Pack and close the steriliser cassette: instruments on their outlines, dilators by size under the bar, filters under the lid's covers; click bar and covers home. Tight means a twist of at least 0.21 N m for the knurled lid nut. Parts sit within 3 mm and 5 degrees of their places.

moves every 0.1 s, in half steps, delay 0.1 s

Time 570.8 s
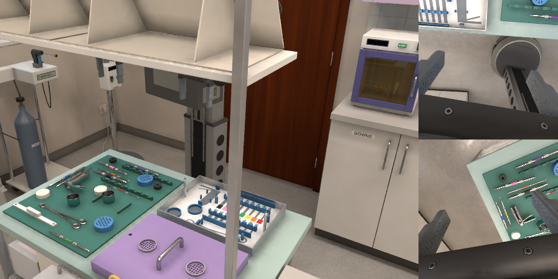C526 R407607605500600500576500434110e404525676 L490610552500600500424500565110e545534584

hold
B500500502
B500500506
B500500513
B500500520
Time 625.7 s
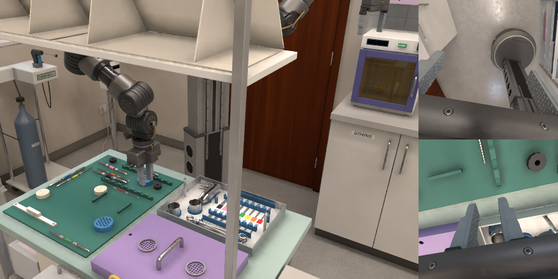C526 R448667520500600500553500585031e403567542 L657565632500600500417500444110e641489694

R397504568
R405502561
R415502553500500500503e455474573
R437502539
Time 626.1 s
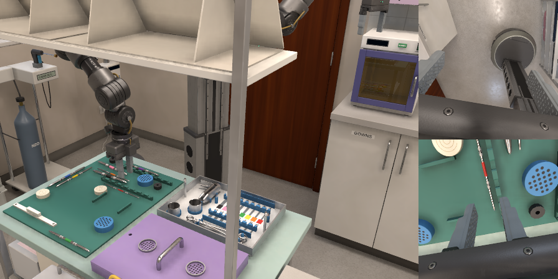C526 R429668532500600500553500585034e391560558 L657565632500600500417500444110e641489694

R459502528
R478502514
hold
hold
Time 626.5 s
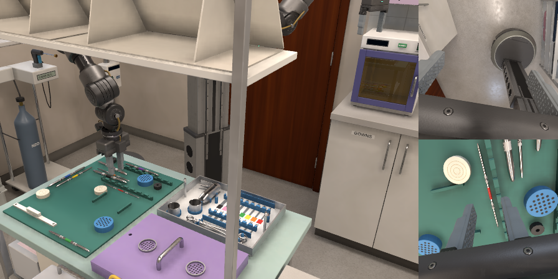C526 R421668537500600499553500585034e386557567 L657565632500600500417500444110e641489694

R500500500
hold
R499500502502500501466
hold
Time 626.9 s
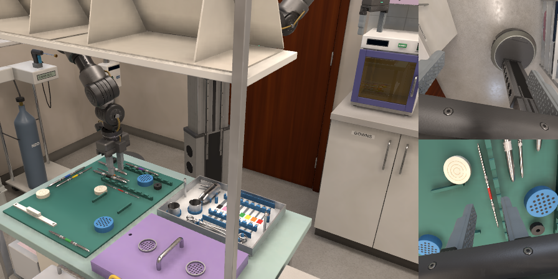C526 R421668537500600500553500585034e386557567 L658565632500600500417500444110e641489694

R500498500500500500500
hold
hold
hold
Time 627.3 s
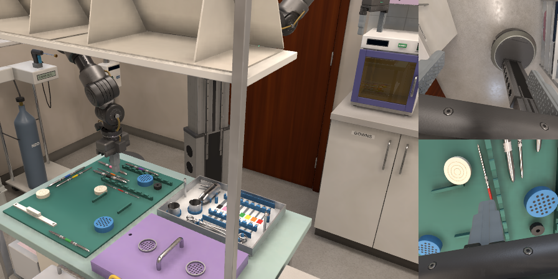C526 R421668537500600500553500585000e386557567 L658565632500600500417500444110e641489694

R503508499
R505520496
R509538494
R513552492
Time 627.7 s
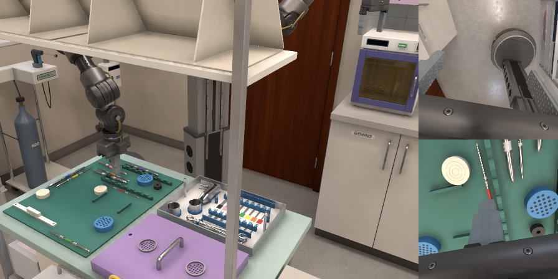C526 R422670537500600500553500585000e387558566 L657565632500600500417500444110e641489694

R513556495
R511546495
R504536498
R500530500
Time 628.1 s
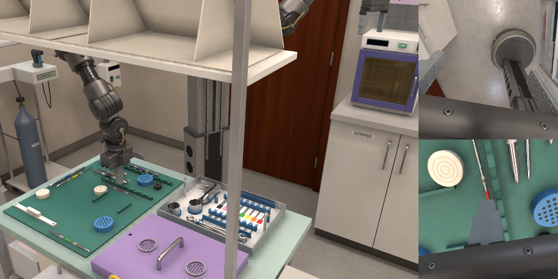C526 R424680536500600500553500585000e391562558 L658565632500600500417500444110e641489694

R500526500
R500524500
R500520500
R500514500
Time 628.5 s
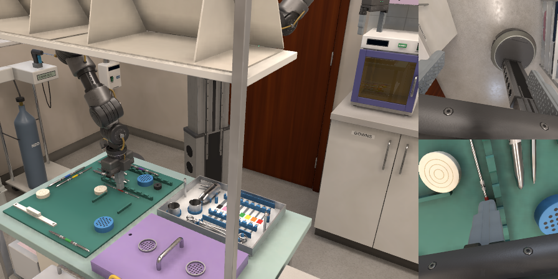C526 R424685536500600500553500585000e393564555 L657565632500600500417500444110e641489694

R499508497
R496502495
R494504488
R490504486
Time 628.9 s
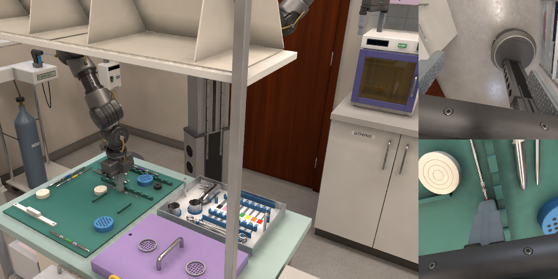C526 R424686535500600500553500585000e394565554 L658565632500600500417500444110e641489694

R492500487
R494498491
R498492496
R500484500
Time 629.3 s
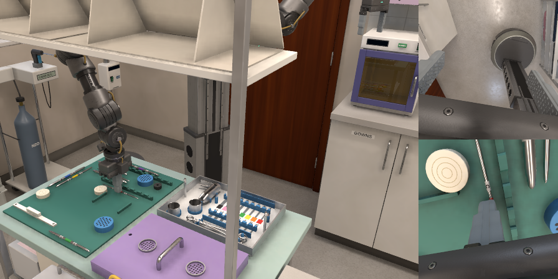C526 R422686533500600500553500585000e394565554 L657565632500600500417500444110e641489694

R502482501500500500511
hold
hold
hold
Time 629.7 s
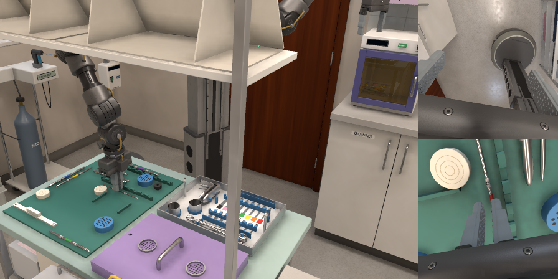C526 R423683533500600500553500585011e393564555 L658565632500600500417500444110e641489694

hold
hold
hold
hold
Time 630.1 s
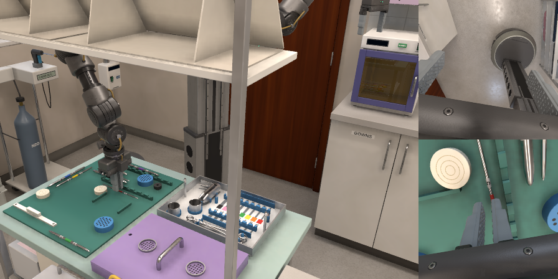C526 R423684533500600500553500585011e393564555 L657565632500600500417500444110e641489694

R495502511500500500503
R492506519
R490514518
R496518509
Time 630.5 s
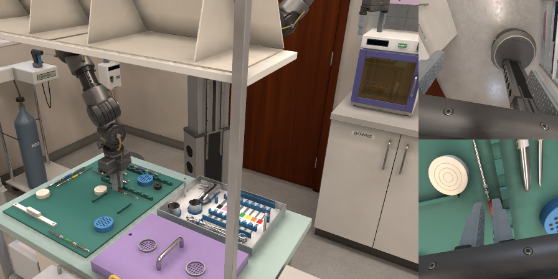C526 R422684535500600500553500585014e392564556 L658565632500600500417500444110e641489694

R498518503500498500496
hold
R502506501
hold
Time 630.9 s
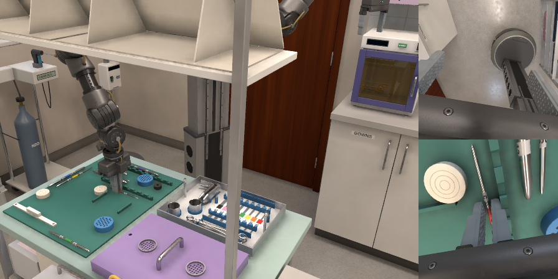C526 R421687536500600500552500585010e393565554 L657565632500600500417500444110e641489694

hold
R500500500500500500490
hold
hold
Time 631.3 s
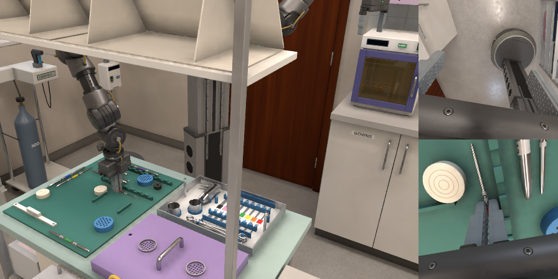C526 R421687536500600500552500585004e393565554 L657565632500600500417500444110e641489694

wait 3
R500484500
R500464500
R500434500
R506414499
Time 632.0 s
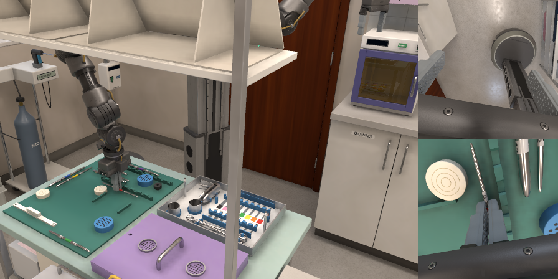C526 R421685536500600500552500585004e392563556 L657565632500600500417500444110e641489694

R526406491500492500500e476482539
R554414481500480500500e495498511
R585444469500468500500
R607476462502460501500
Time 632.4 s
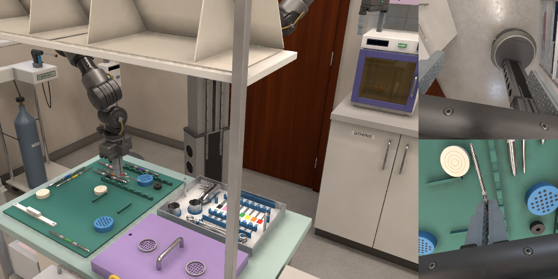C526 R426668534500600499548500588004e388559563 L657565632500600500417500444110e641489694

R618498455502456501500
R623502456500456500500
R620500459500456500500
R617498461500456500500
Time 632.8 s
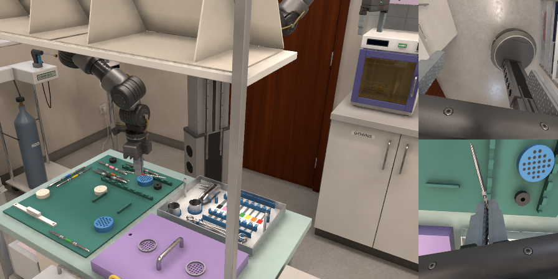C526 R446665527500600500522500597004e398565548 L658565632500600500417500444110e641489694

R618498460500456500500
R618500460500456500500
R619500458500456500500e603518428
R619500458500456500500e609514434
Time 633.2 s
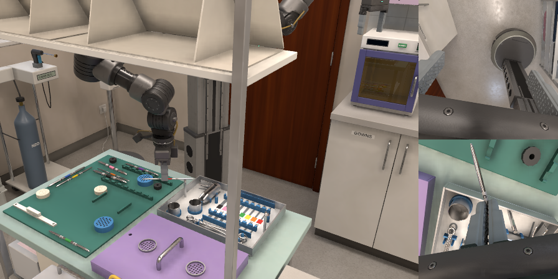C526 R469665519500600500493500600004e415571532 L657565632500600500417500444110e641489694

R619498458498456499500e610512442
R618500460498456499500e609512451
R618498460498456499500e617496454
R618500460500456500500e623486459
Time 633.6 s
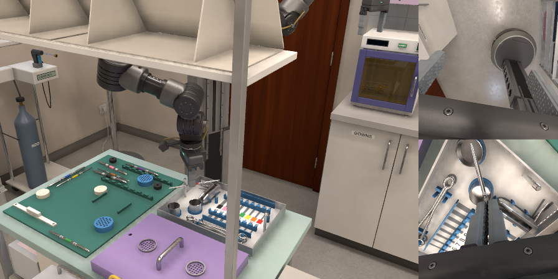C526 R491665511500600500465500594004e436574520 L658565632500600500417500444110e641489694

R618498460500456500500
R619498458500456500500
R616500458498458499500
R616500458498458499500
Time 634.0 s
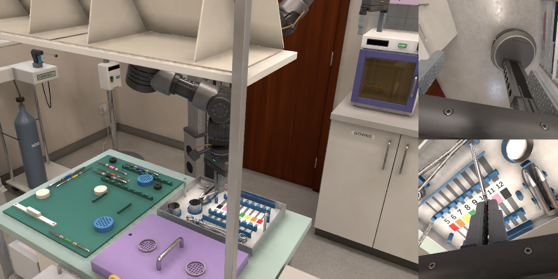C526 R513665503500600501440499580004e459572513 L658565632500600500417500444110e641489694

R614508462498458499500
R608520463498460499500
R580546472498470499500
R547568481498482499500
